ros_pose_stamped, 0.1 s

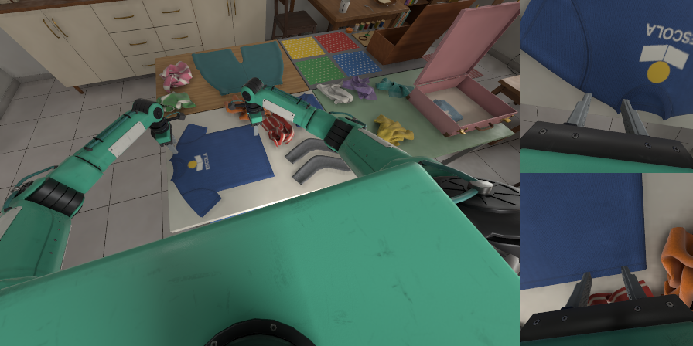R 684 -173 852, 0 0 -100, 100 -3 0, 50. L 695 207 852, 0 0 -100, -100 3 0, 50. Base. Head -18 62. Camera 118 -20 1498, 44 -14 -88, -30 -95 0
right_pose: {position: {x: 0.6843, y: -0.1732, z: 0.8523}, orientation: {x: -0.718, y: -0.696, z: 0.000, w: 0.001}}
right_gripper: {position: 0.0500}
left_pose: {position: {x: 0.6946, y: 0.2067, z: 0.8519}, orientation: {x: 0.698, y: -0.716, z: 0.001, w: 0.000}}
left_gripper: {position: 0.0500}
base: {forward: 0.0000, left: 0.0000, turn_left: 0.000}
head: {pan: -0.310, tilt: 1.081}

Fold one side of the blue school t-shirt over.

right_pose: {position: {x: 0.6873, y: -0.1736, z: 0.8312}, orientation: {x: -0.718, y: -0.696, z: -0.001, w: -0.001}}
left_pose: {position: {x: 0.6977, y: 0.2062, z: 0.8307}, orientation: {x: 0.698, y: -0.716, z: 0.003, w: -0.001}}
